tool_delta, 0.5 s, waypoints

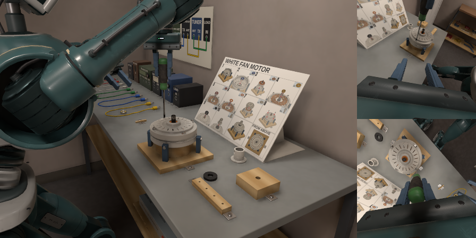R -49 173 859, 0 100 0, -99 0 12, 29. L -208 242 977, 65 55 -52, -62 -1 -78, 48. Base. Camera 436, 0 36 93, 100 0 0

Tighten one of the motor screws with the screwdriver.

R499503503501500638473 L500500500 B500500500
